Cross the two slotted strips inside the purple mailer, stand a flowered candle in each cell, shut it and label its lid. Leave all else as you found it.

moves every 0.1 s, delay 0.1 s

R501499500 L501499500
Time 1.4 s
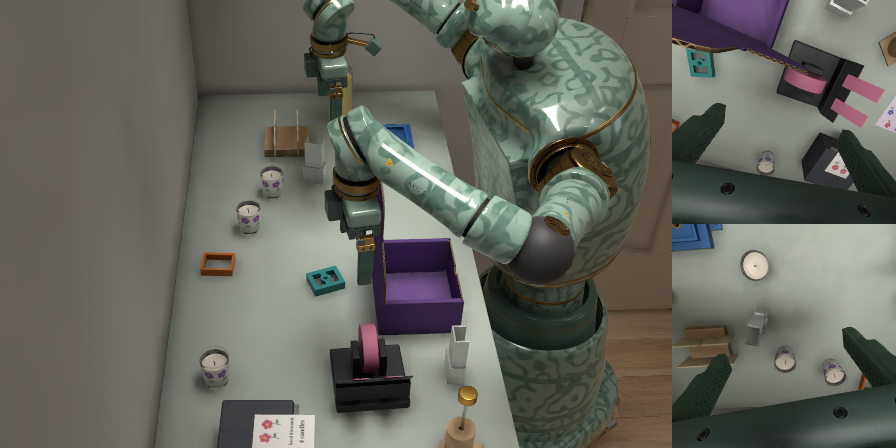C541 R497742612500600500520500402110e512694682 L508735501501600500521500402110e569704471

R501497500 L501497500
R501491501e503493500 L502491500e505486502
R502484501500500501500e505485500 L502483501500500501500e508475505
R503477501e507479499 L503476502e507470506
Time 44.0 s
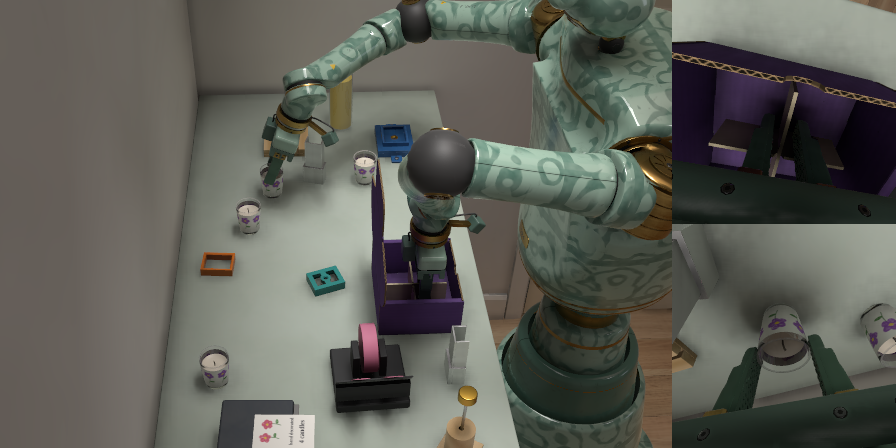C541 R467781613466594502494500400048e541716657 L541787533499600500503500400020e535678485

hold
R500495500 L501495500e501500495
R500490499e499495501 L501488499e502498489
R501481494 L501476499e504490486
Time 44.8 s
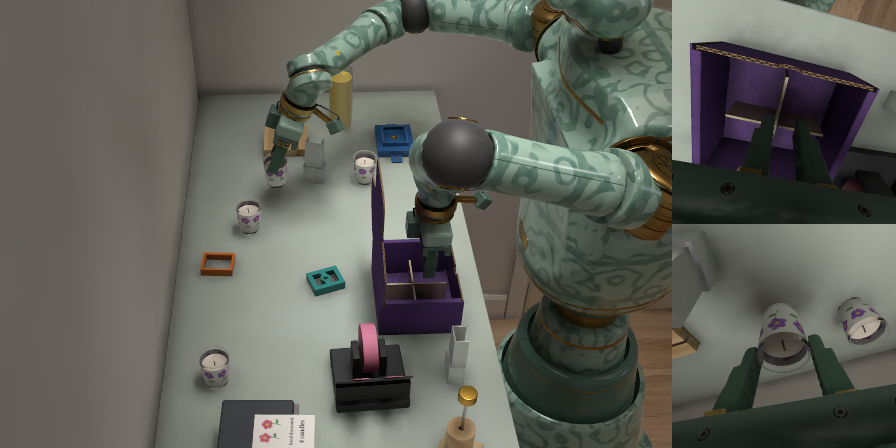C541 R471770608466594502493500400048e540711658 L542770531498600500505500400020e539669478

R544482480 L507466463499492502500
R547486480500502499500 L501472455499491503500e531485449
R549487480500504499500 L494475451499491503500e533504438
R549489478500506500500 L488478448498491503500e535518435
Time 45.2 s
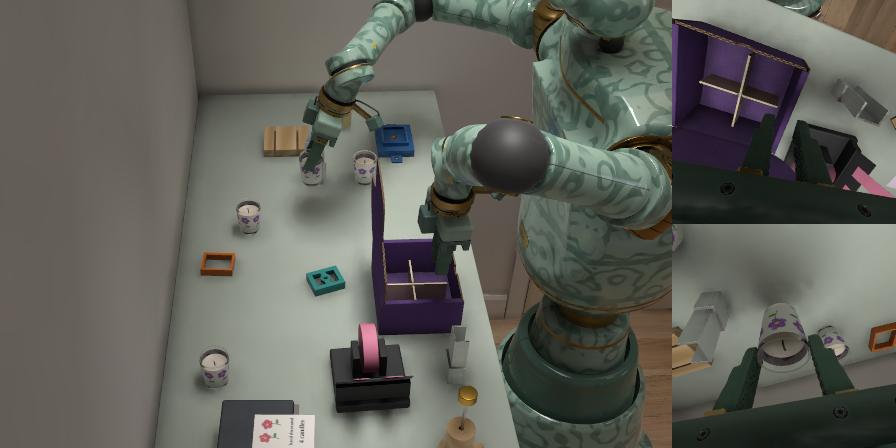C541 R493762598466594503490500400048e543706662 L543755512493600499518500402020e555659454

R548490478500507500500 L485481448498491503500e537527439
R547490477500508499500 L482483448498490503500e538532447
R547491475500509499500e484488478 L480485448498490503500e537529458
R547492473500509499500e480480470 L479486448498491503500e535525468
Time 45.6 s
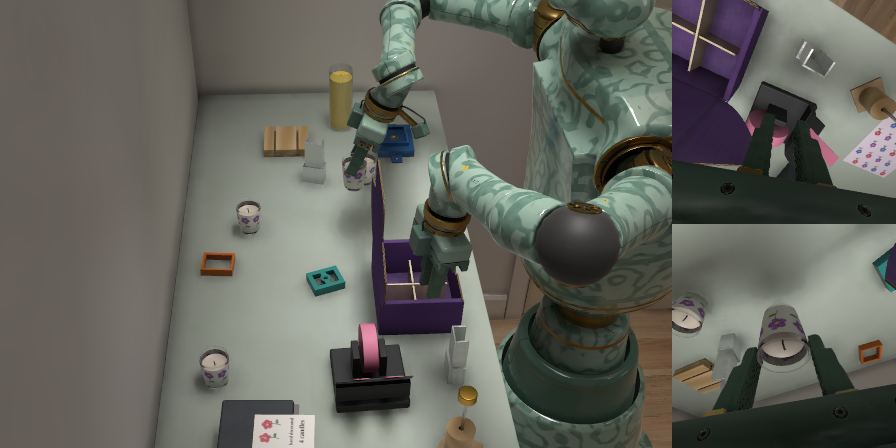C541 R511758589466594506480499402048e540705659 L536748493490599496530500405020e568668434

R546492472500509499500e479478463 L478487448498491503500e531522476
R544494470500509499500e479482455 L478488450498491503500
R542495467500509499500e480483447 L479489453498492503500
R538496463500508499500 L484492465498493503500
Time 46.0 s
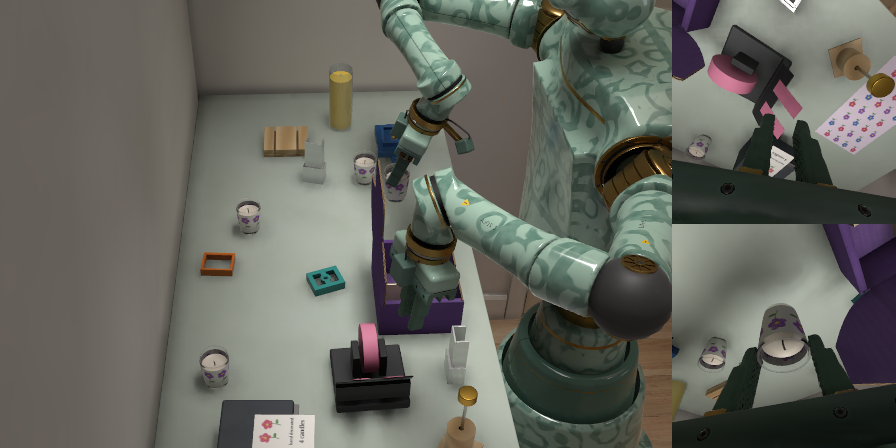C541 R530755577468594511467500406048e531696643 L527742471486599493542500409020e582678423

R533497460500508500500 L490496477499495502500
R526499456500509500500e493497436 L494498489
R518501452500509499500e499498438
R507503452499508499500
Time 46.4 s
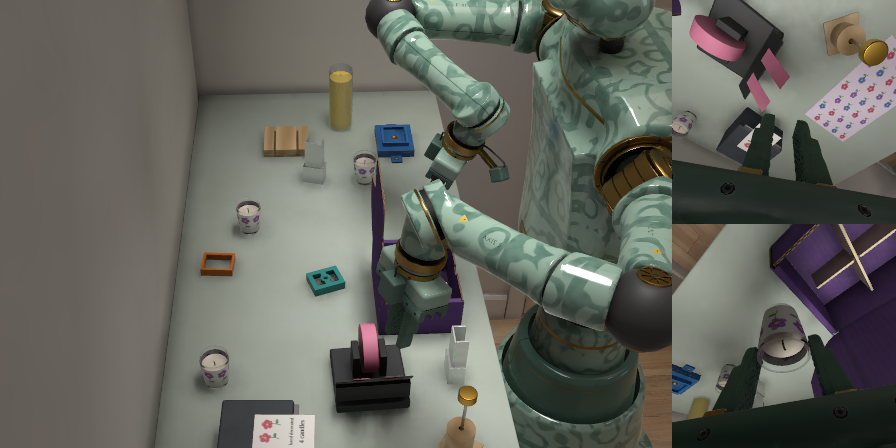C541 R543754558469594516455501411048e525693616 L522740463485598492547500412020e586680421

R499505456499507500500 L501500500
R495504467499506500500
R495503479499503500500
R497501491499501500500
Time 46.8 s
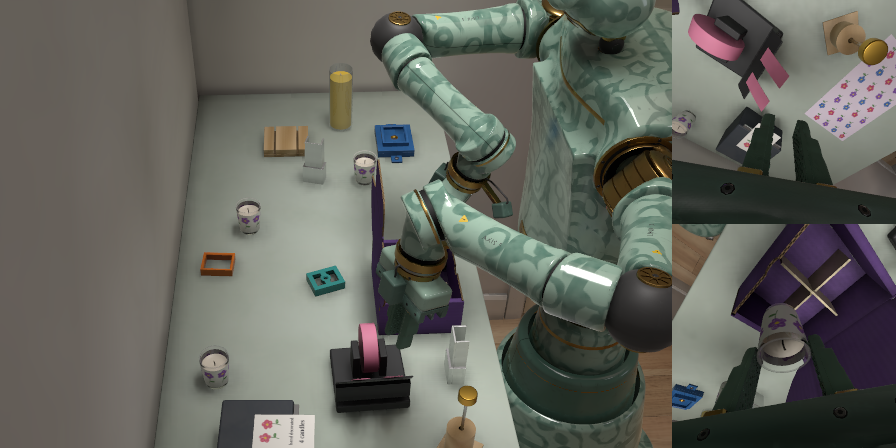C541 R542756542472594519445501416048e527694597 L523741463485598491547500412020e586680421

R499500498
hold
hold
R498503502
R497508503
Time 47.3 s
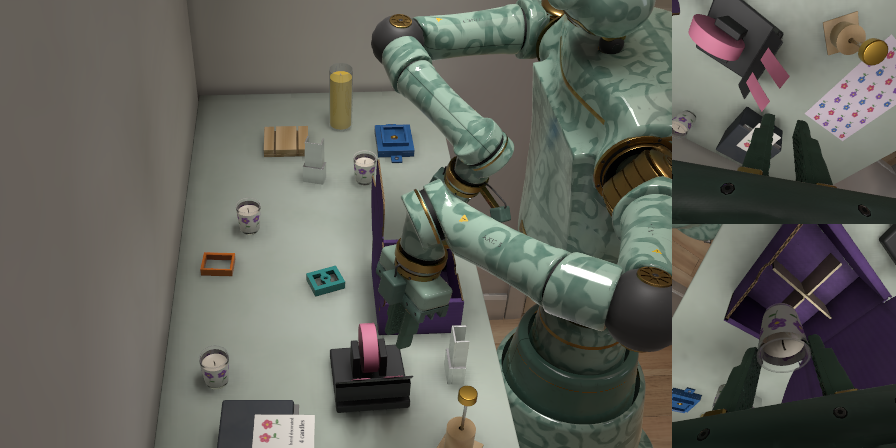C541 R542757540472594519445500416048e527695596 L523741463484598491547500412020e586680421

R496517504
R496525503e500510501
R498529502
R500531501
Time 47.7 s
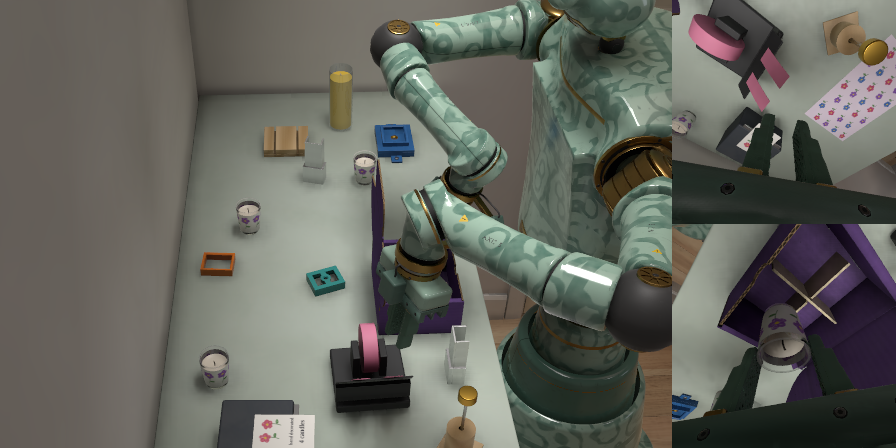C541 R540766542472594519445500416048e527700596 L522741463484598491547500412020e586680421

R501529500e501515497
R501523500e501507496
R501516500e501505497
R501511500
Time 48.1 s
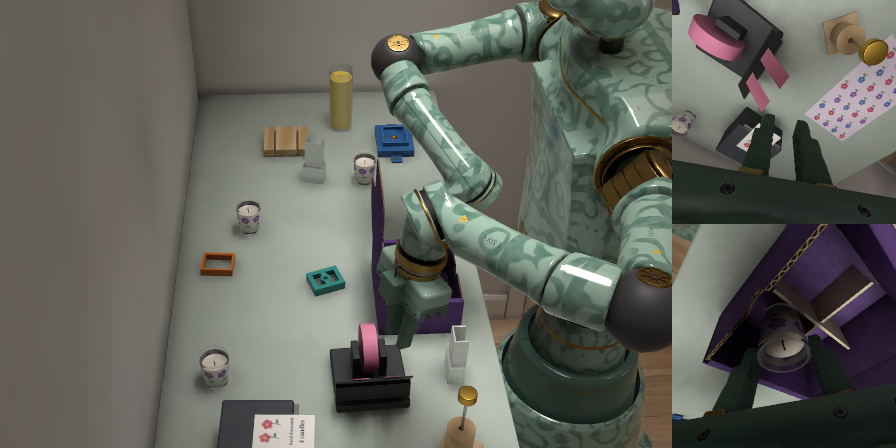C541 R540778542471594519445500416048e528705595 L522741463485598491547500412020e586680421

R501507500
R501503500500500500510
R500501500500500500504
hold
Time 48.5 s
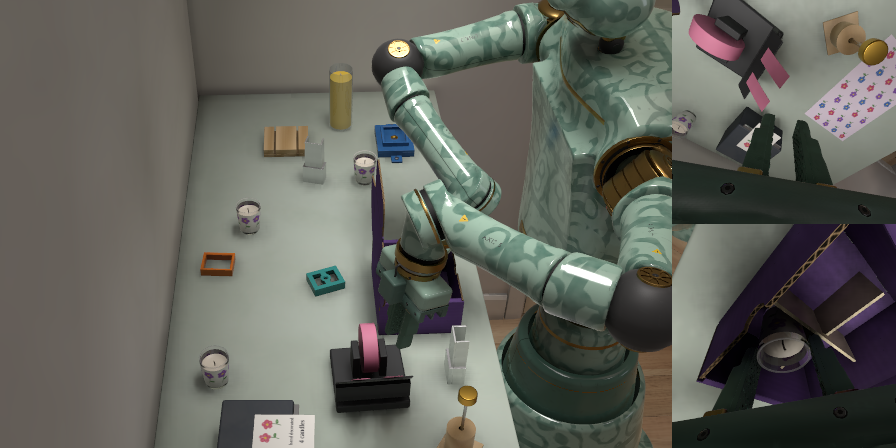C541 R540780542472594519445500416049e528706594 L523741463484598491547500412020e586680421

hold
hold
hold
hold
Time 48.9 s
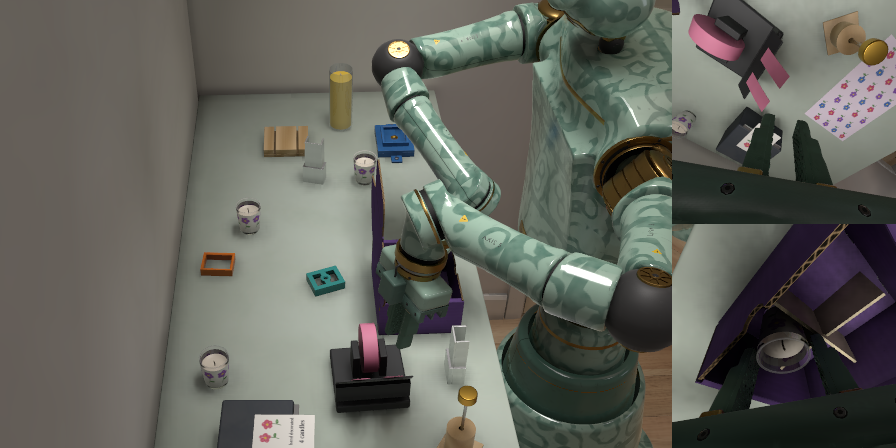C541 R540781542472594519445500416052e528706595 L523741463484598491547500412020e586680421

hold
hold
hold
R501496500
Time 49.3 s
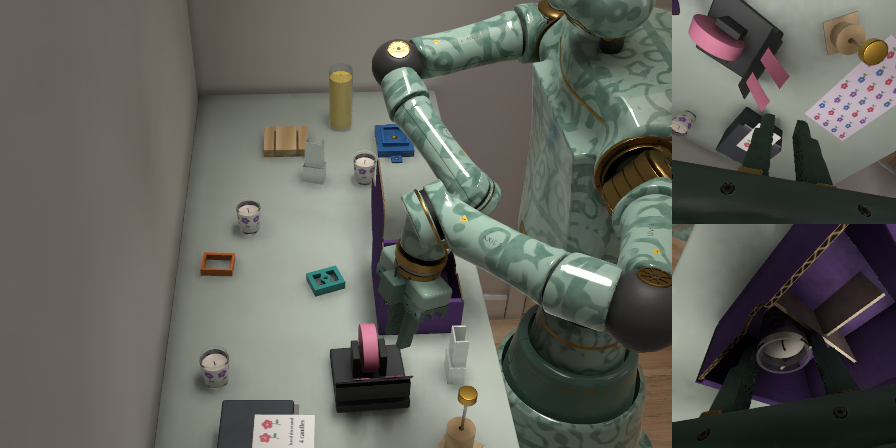C541 R540781542472594519445500416052e528706595 L523741463484598491547500412020e586680421

R501491500
R500482502
R500475507500499500500
R499473519500498500500
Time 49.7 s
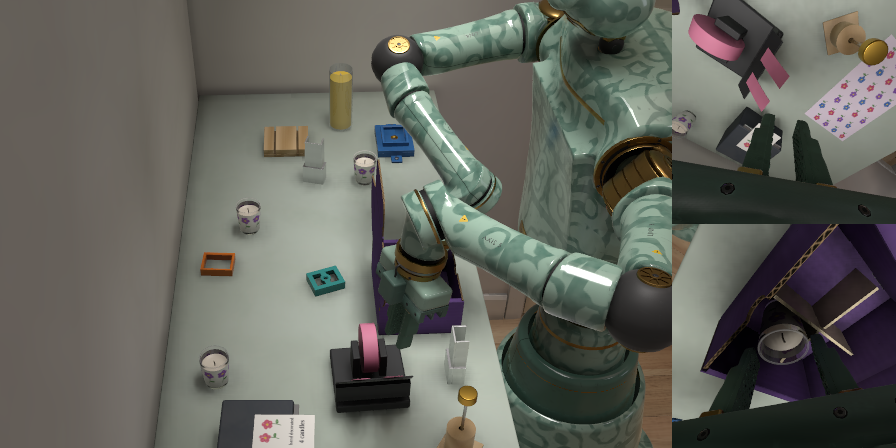C541 R540776542472594519445500416052e528703595 L523741463484598492547500412020e586680421

R497474530500497500500
R494478541500495500500
R491483547500495500518e498484552
R489485549501495500500e502486556
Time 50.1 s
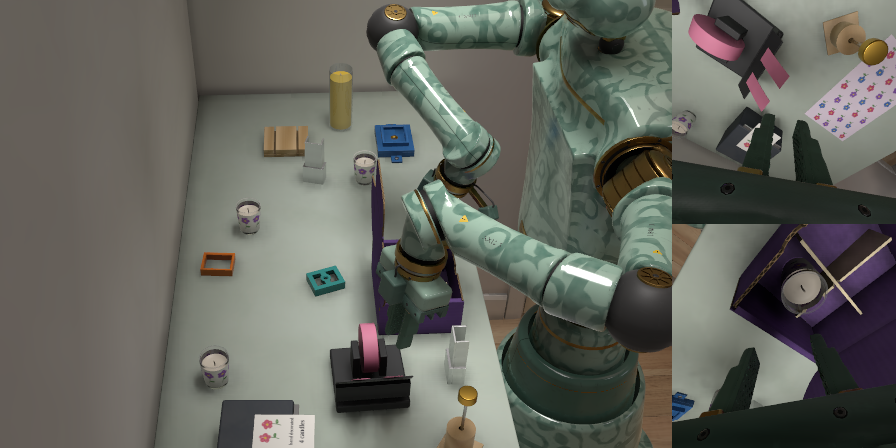C541 R538765554471594517450500414052e526694608 L523741463484598492547500412020e586680421

R486485549501495500500
R483485548501494501500
R480486546501494501500
R475487544500495500500
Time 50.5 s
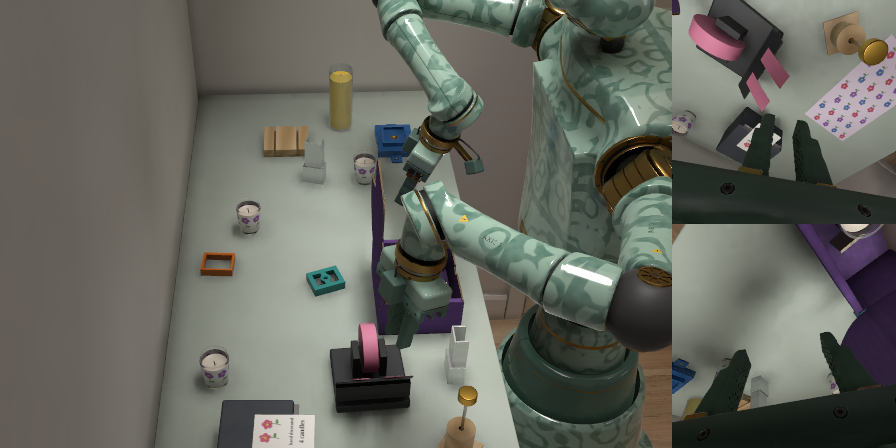C541 R531758578469594514459499409070e531685640 L523741463484598492547500412020e586680421

R471487542500495500500
R468488539501495500500
R464489535501495500500
R460491530501495500500
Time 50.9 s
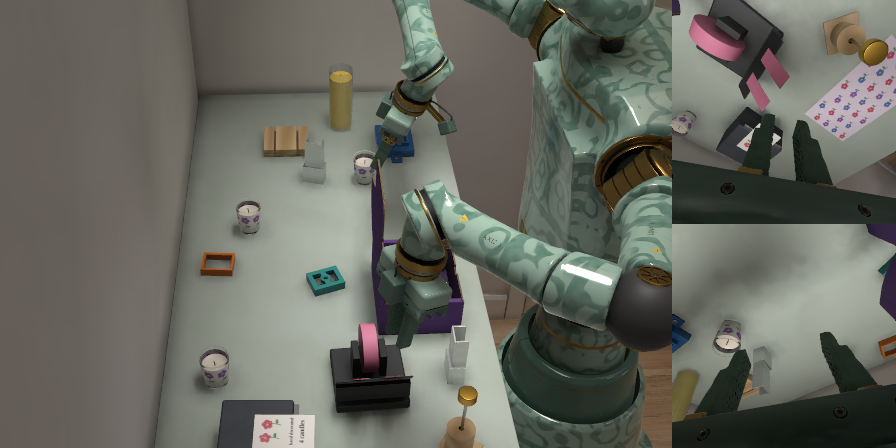C541 R520753594468594511465499406070e540682657 L523741463484598492547500412020e586680421

R456492525500494501500
R453495520500494501500
R451498514500495501500
R449501506500495501500
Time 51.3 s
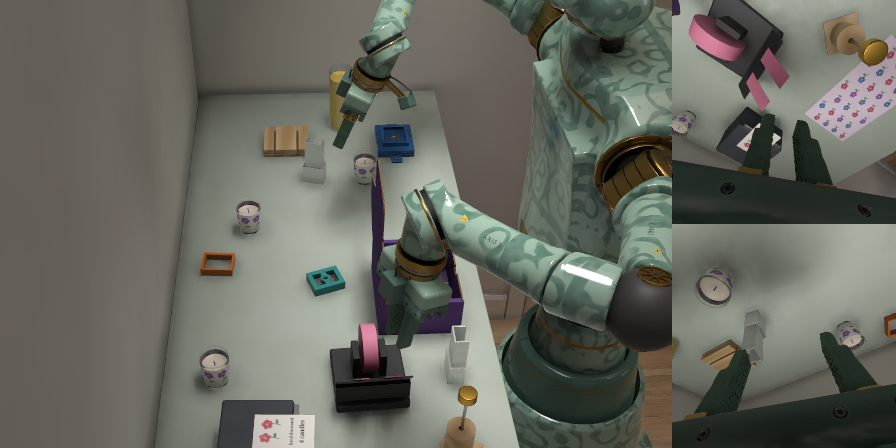C541 R501750605468594508473499404070e547682666 L523741463484598492547500412020e586680421

R449505498500495501500
R451510490501494500500
R454513482500494501500
R460518473500494501500
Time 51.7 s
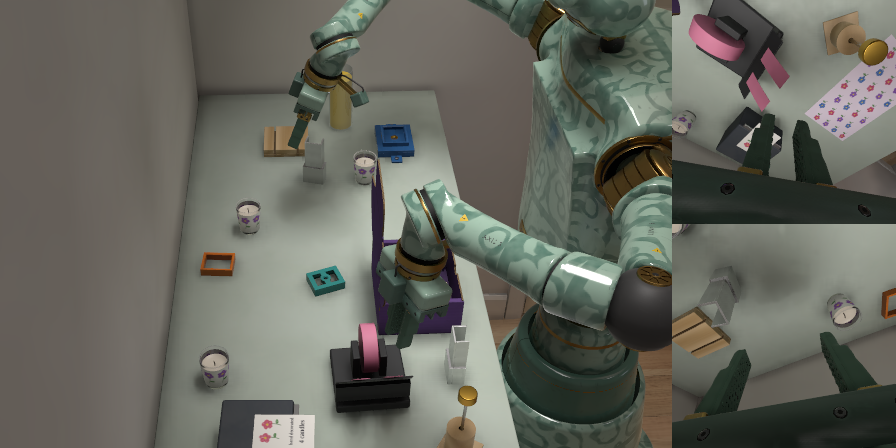C541 R476753605467594506482500402070e538686655 L523741463484598491547500412020e586680421

R467522467500495501500
R477524463500495501500
R485524463500495501500
R493519470499496501500
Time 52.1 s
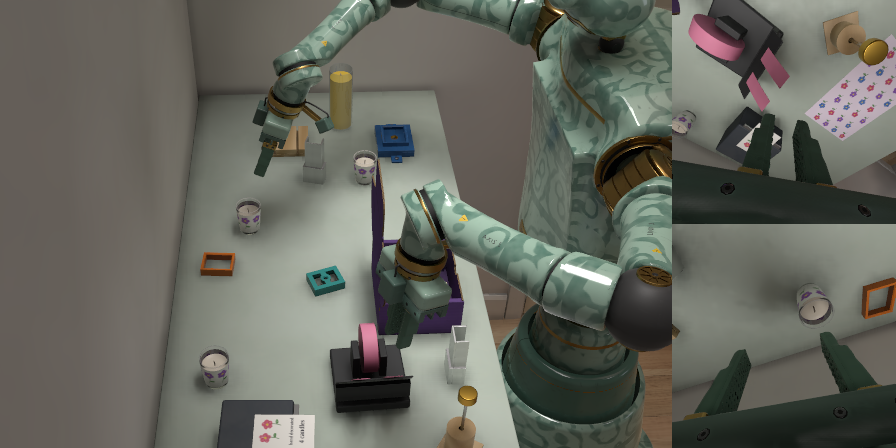C541 R463763592467594504490500400070e530694639 L522741463484598491547500412020e586680421

R498513480499497501500
R500506489
hold
hold
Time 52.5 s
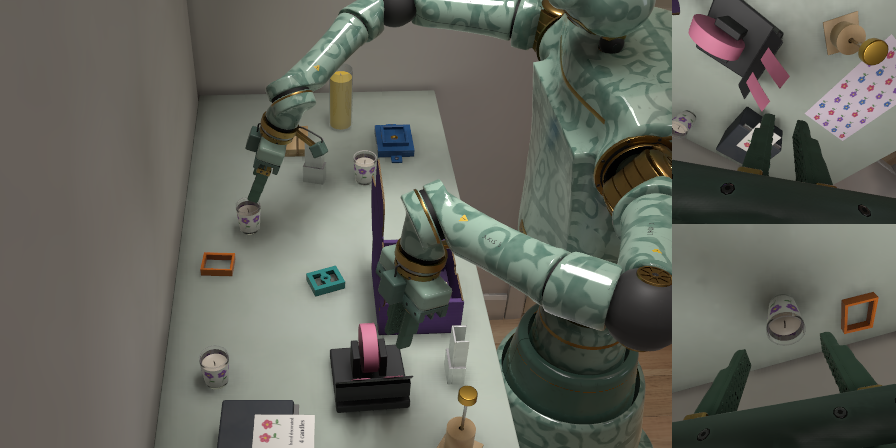C541 R462768585466594502494500400070e528696635 L523741463484598491547500412020e586680421

hold
R499504500
R497509500
R494516501
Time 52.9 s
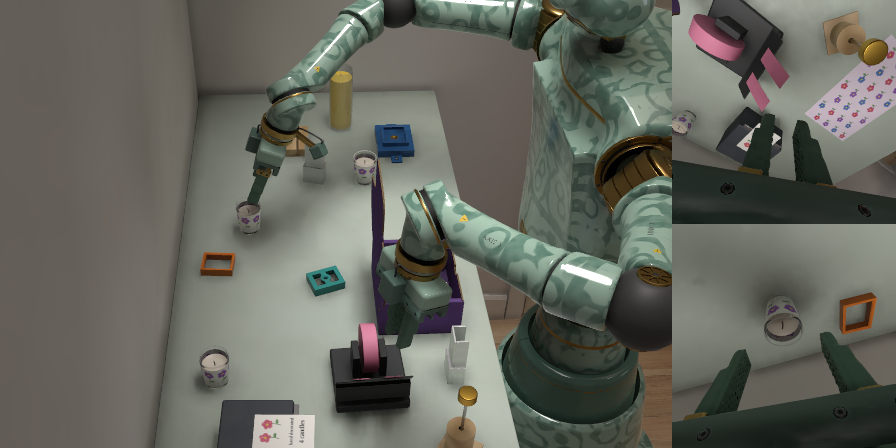C541 R461769585466594502494500400070e528697634 L523741463484598491547500412020e586680421

R493521501
R493521500
R493518500
R495513500
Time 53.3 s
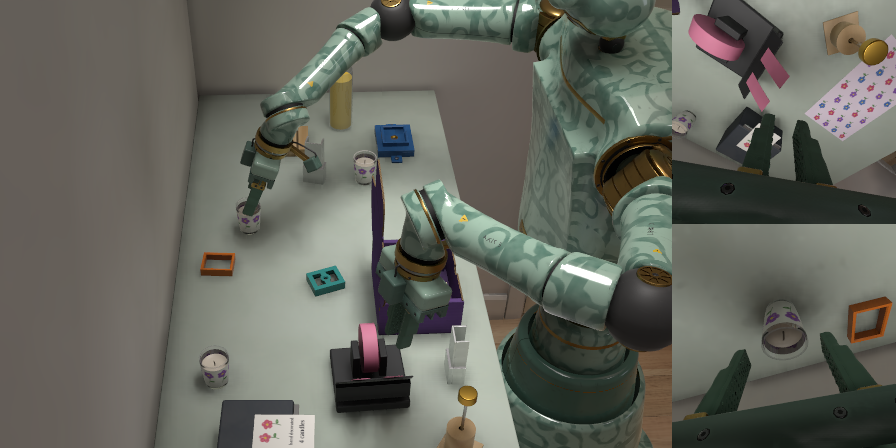C541 R458778585466594502494500400070e527704630 L522741463484598491547500412020e586680421

R498508501
R499503500
hold
hold
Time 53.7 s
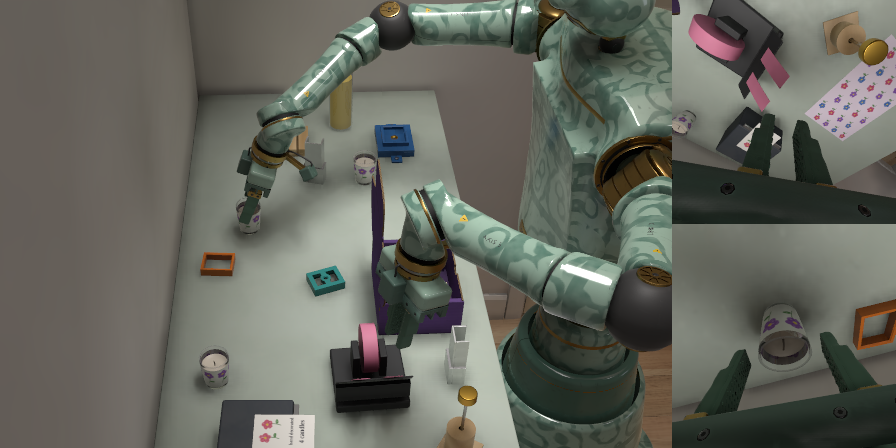C541 R457781585466594502494500400070e527705629 L523741463484598491547500412020e586680421

R501499500500500500472
hold
hold
hold
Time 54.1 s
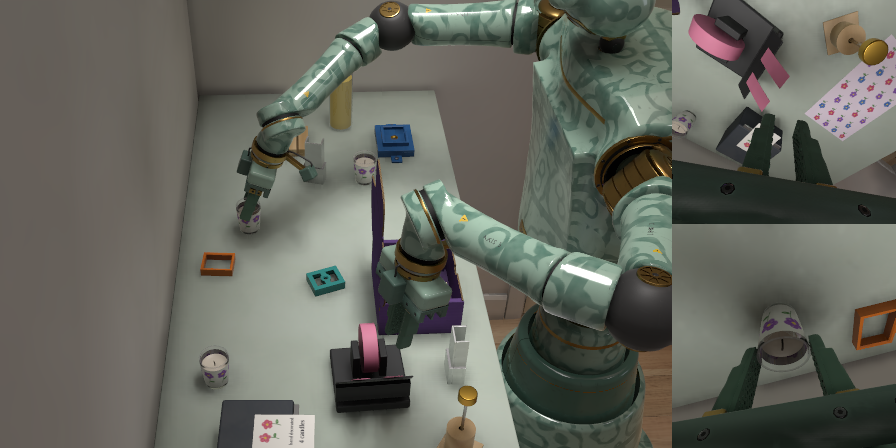C541 R457781585466594502494500400048e527705629 L523741463484598491547500412020e586680421

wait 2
R500496501 L493497502500502500500
R499491503500501500500 L483496505500504501540
R497484511500502500500 L469498509499507502540
R498478519500503500500 L458501512499509503540
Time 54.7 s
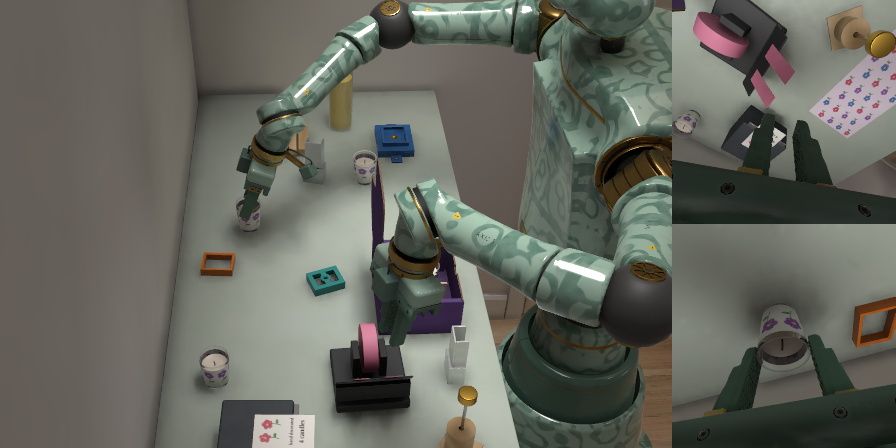C541 R456778586466594502493500400048e527703631 L517740464483598492544500410037e580678424

R509475524500504500500 L451507514499510504518
R523476525500505500500 L448512515499511504500
R537478519500506500500 L448516515500511504500
R547481512500506499500e515484534 L449518516500511505500
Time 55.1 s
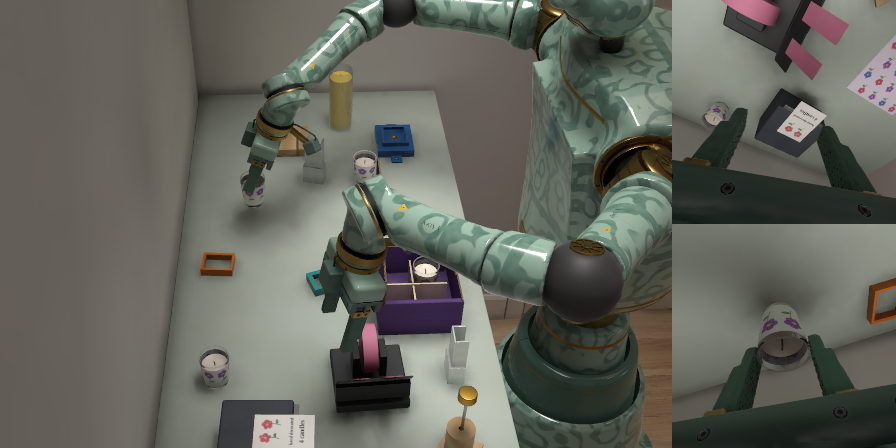C541 R462768596465594504486499401048e532694644 L495744470479597493529500404070e563679433

R552484505501506499500e515488529 L450519516499512505500
R553486500500506499500e513488522 L450521516499512505500
R553488496500505499500 L451523517500511505500
R554489493500505499500 L453524518500511505500
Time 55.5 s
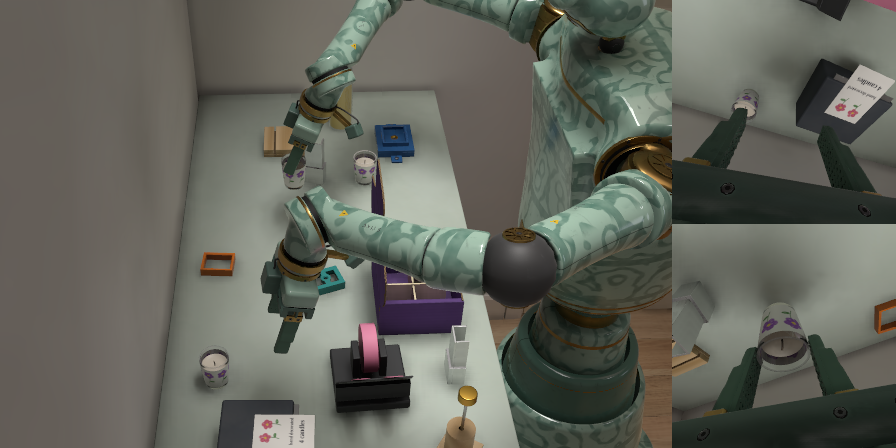C541 R485762598466594507478499403048e538689655 L473753477473596497512500401070e549688446

R554489490500506499500 L457526519499511505500
R553491486501506499500 L463527519499510505500
R552492482501506499500 L474521516499507504500
R550492478500506500500 L486514510500504503500
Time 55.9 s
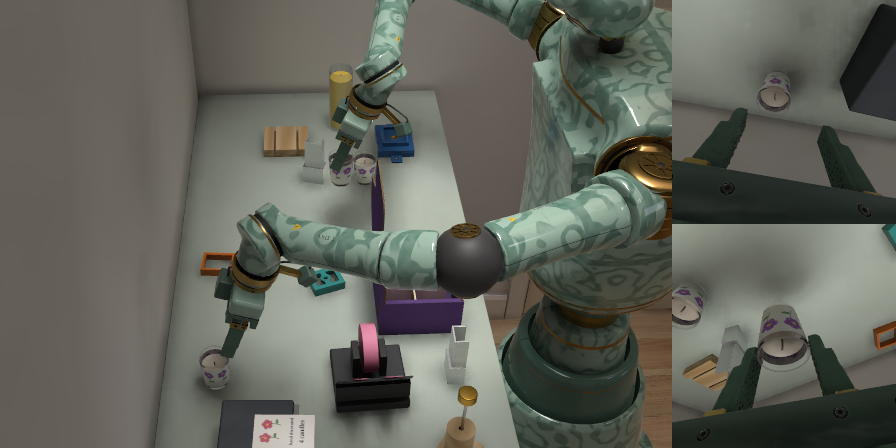C541 R507757592467594510469500405048e538685654 L456765486468595501497500400070e539698460

R548493473500506500500 L494507505500502502500e497503508
R545495468500505499500 L498501501500501501500
R541497463500505499500 L500499499
R536498458500506499500
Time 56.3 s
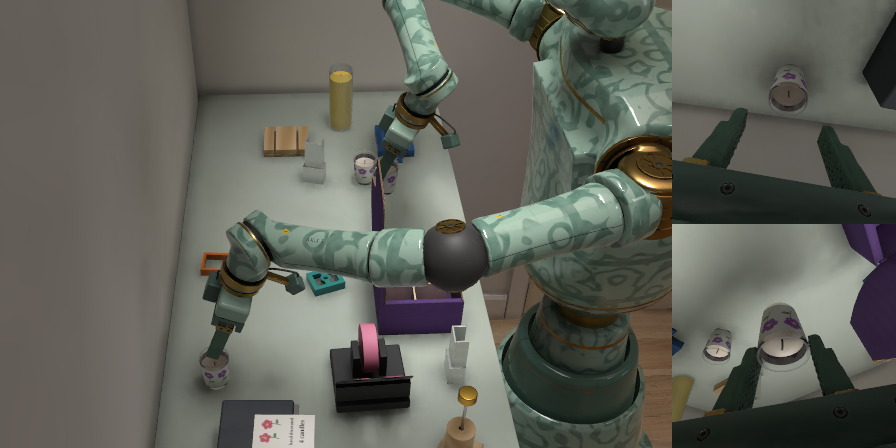C541 R525755582468594513462500407048e533683644 L453768488466594502494500400070e538699463

R529499454500506499500
R522500451499505500500e491509440
R514501448499505500500
R506503447499505500500
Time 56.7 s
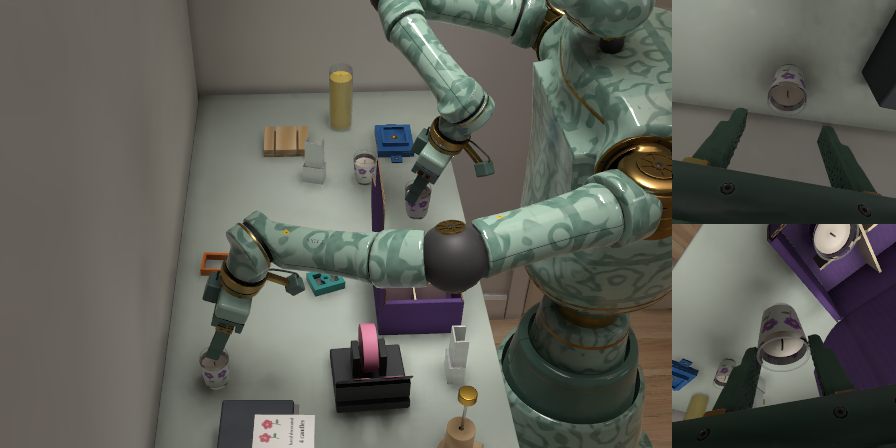C541 R537754562469594516454500411048e527684618 L453768488466594502494500400070e539699463

R500504449500505500500
R496504453499505500500
R495503464499503500500
R496502478499502500500e504507482
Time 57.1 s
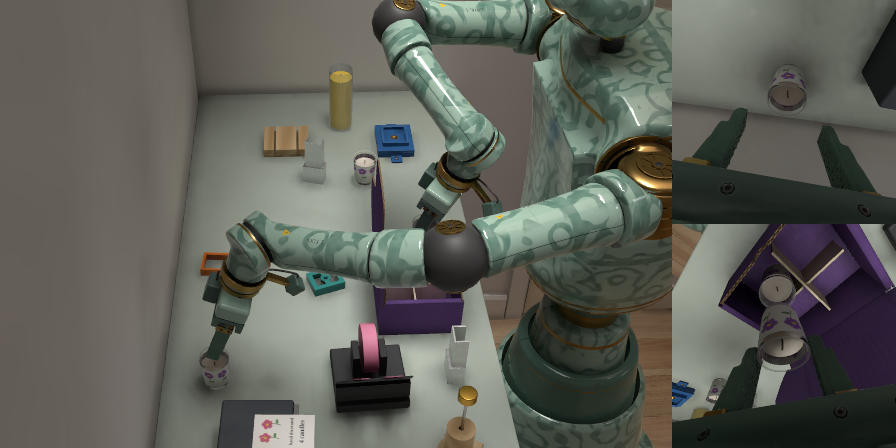C541 R538756540471594519447501415048e528687596 L453768487466594502494500400070e539699463

R497500490
hold
R500499500
hold
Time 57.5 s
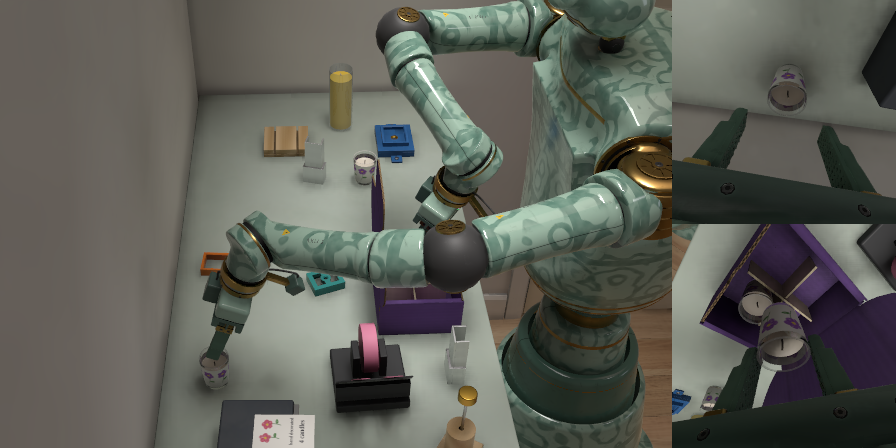C541 R536757534471594518445500416048e529689591 L453768488466594502494500400070e539699462

R500500501 L500500500
R496501503 L500504500
R492502506 L499510501
R485504510 L498517500
R480507513 L496522500
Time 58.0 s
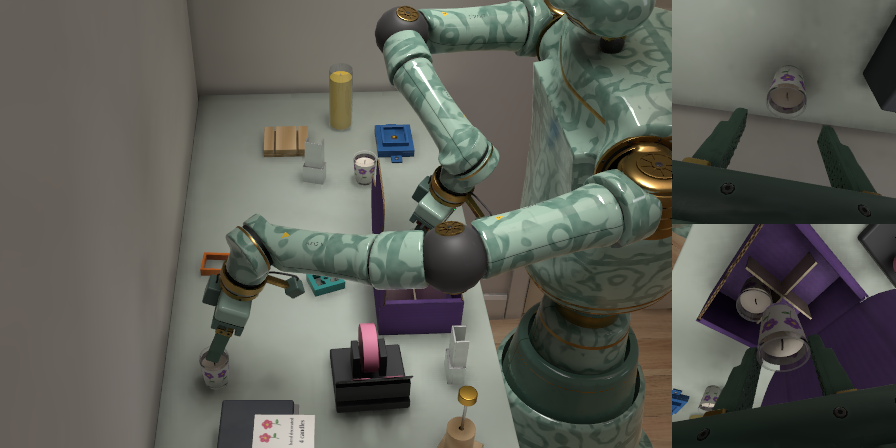C541 R534758536471594518445500416048e528689594 L453771487466594502494500400070e538702464

R480511513 L495523500
R484516511 L495520500
R492524506 L496513500
R497530502 L497508500
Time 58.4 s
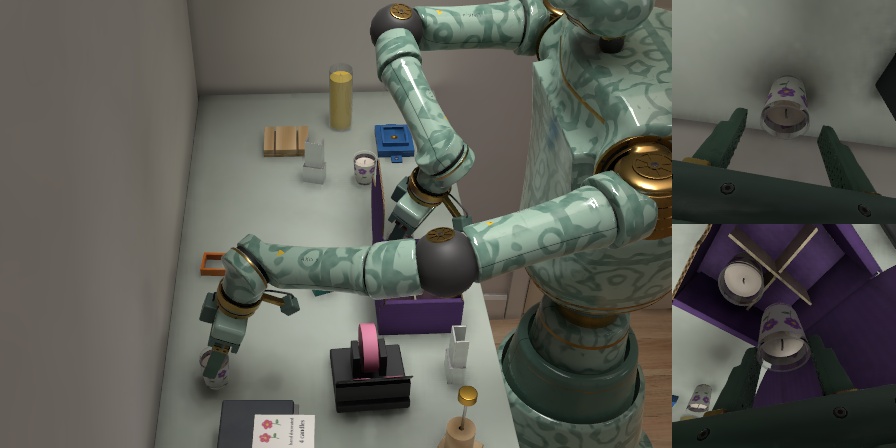C541 R526764541472594518445500416048e527694599 L451780487466594502494500400070e537709469

R500531500
R501527500e501522497
R501520500
R501513500
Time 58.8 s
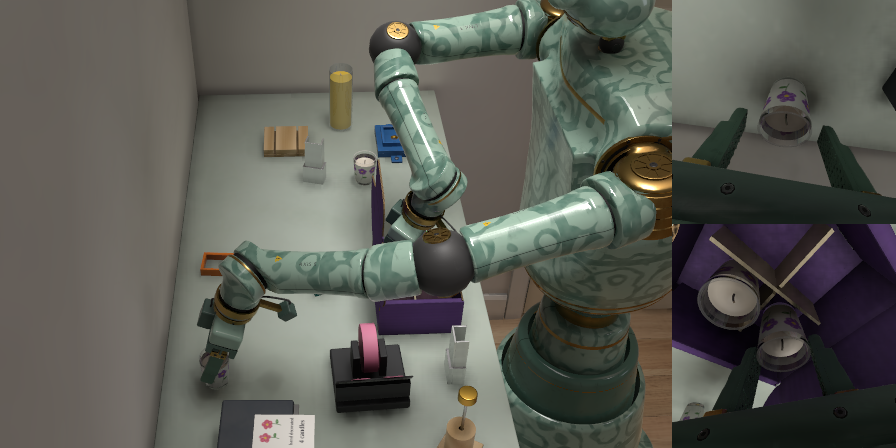C541 R525777542471594519445500416048e527702598 L450782487466594502494500400070e537709471

R501507500
R501504500
hold
R500501500
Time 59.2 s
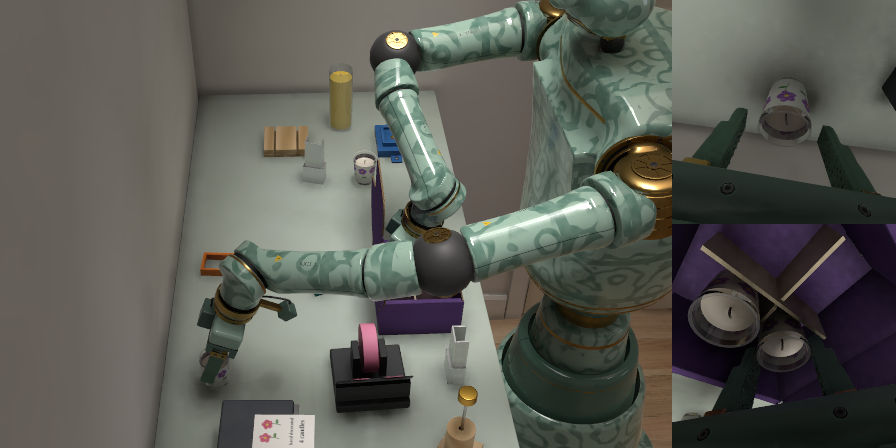C541 R526780542471594518445500416048e527704598 L450782487466594502494500400070e537709471

hold
R500502500500500500510 L500500500500500500472
R500502500500500500504
hold
hold
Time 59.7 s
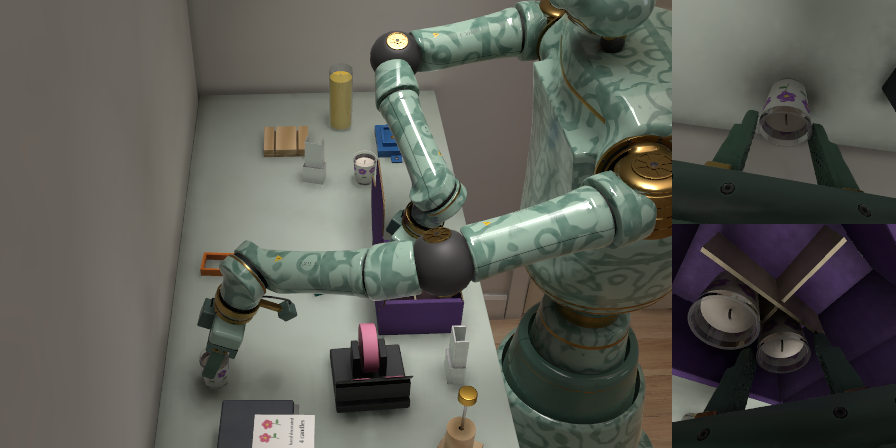C541 R525781541471594519446500416052e527704598 L450782487466594502494500400047e537709471

hold
hold
R501494500 L501494500
R501487500 L501487500
R500475501 L501473500
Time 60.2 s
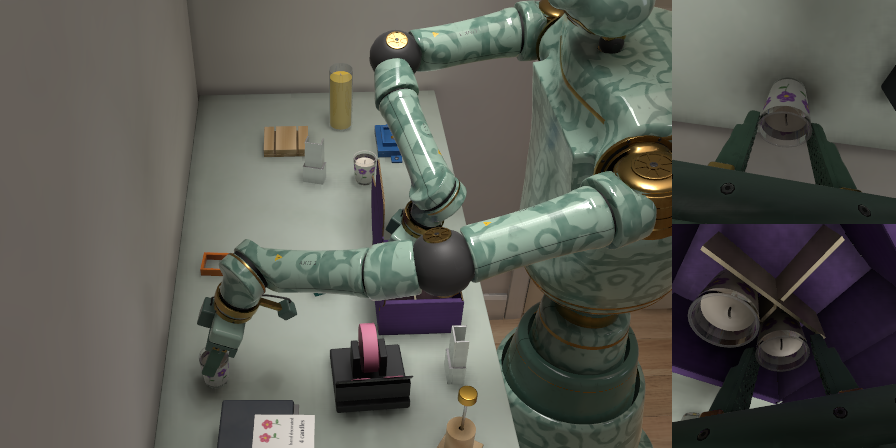C541 R525778541471594519445500416052e527702598 L450779487466594502494500400047e537708469

R501466501 L501459500
R501468501 L501450501e501471491
R501476500 L501450501e501471494
R500487500 L501460501e501478497
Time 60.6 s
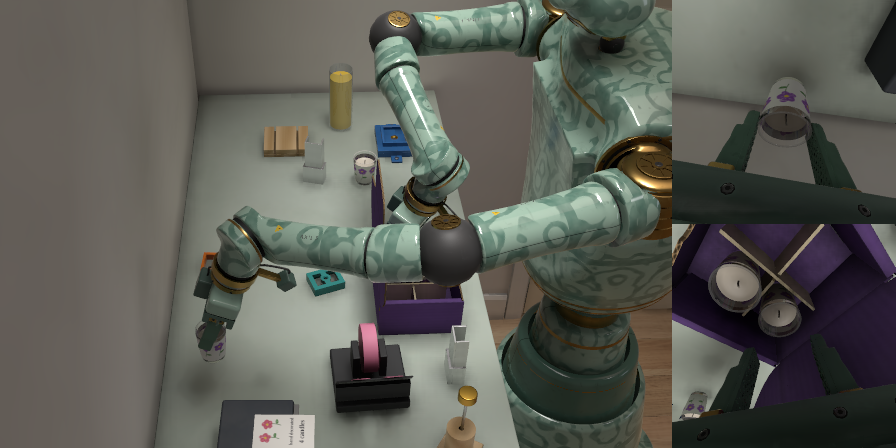C541 R526765542471594518445500416052e527693599 L450760488466594502494499400047e537697465

L500473500
L500487500
R501500500 L501495500
hold
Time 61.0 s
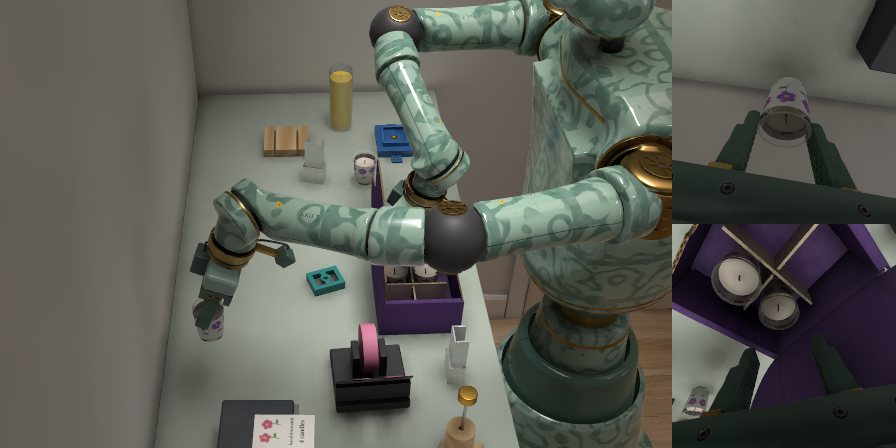C541 R525764542471594518445500416052e527692599 L450753488466594502494500400047e538693465

hold
hold
B494503500
B483509500
B471515500
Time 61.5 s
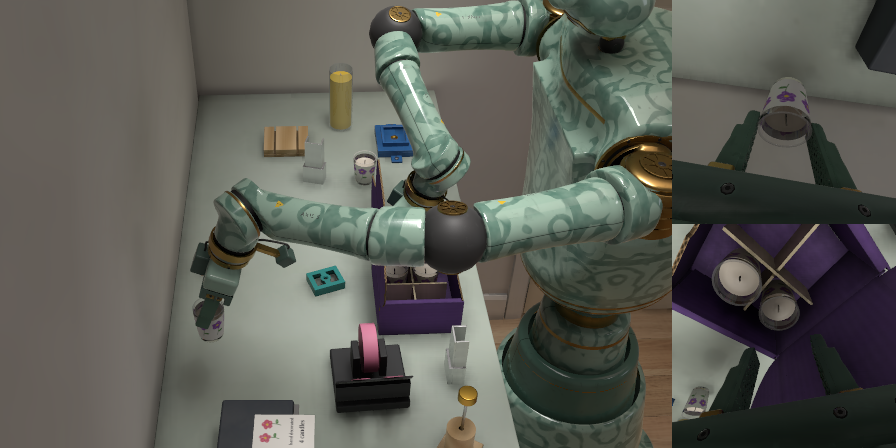C541 R527765541472594518445500416052e530693598 L451754487466594502494499400047e541693464

B463520499
B459522499
B459522500
B463519500
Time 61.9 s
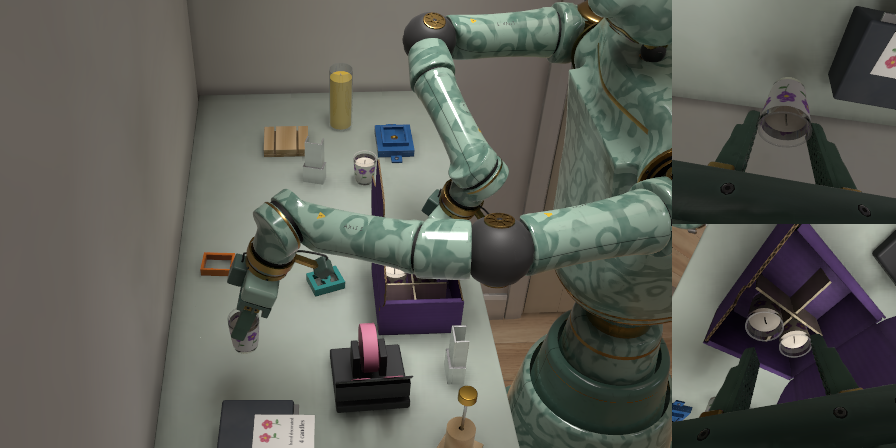C541 R544764533471594519445500416052e548692590 L469753479466594502494500400047e559693455

B471515500
L499500501 B481510500
hold
hold
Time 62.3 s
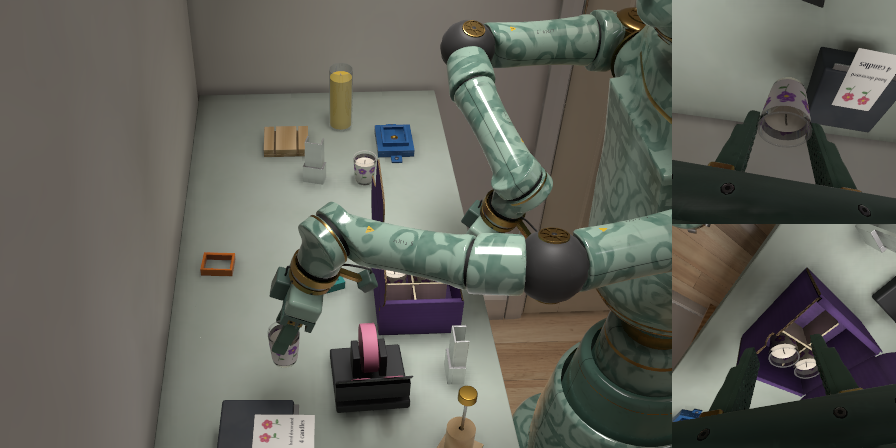C541 R556764528471594519445500416052e557692586 L481753474466594502494500400047e567693451

hold
hold
hold
hold
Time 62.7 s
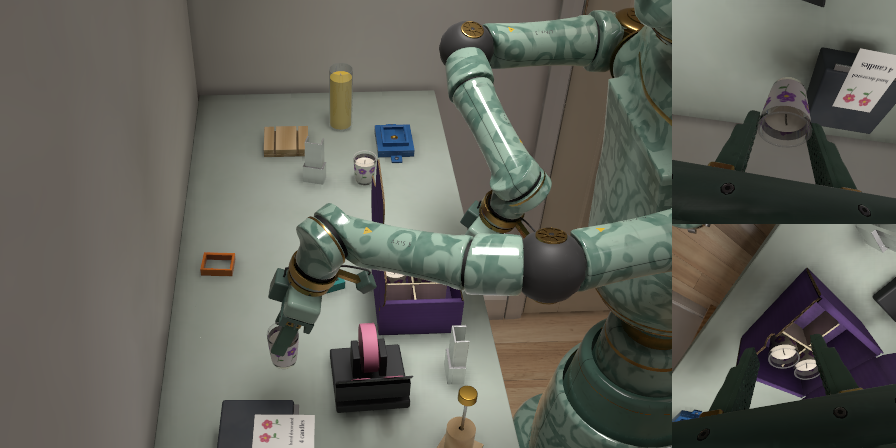C541 R555764528471594519445500416052e557692586 L480753474466594502494500400047e567693452

hold
hold
hold
R501499501 L501497500
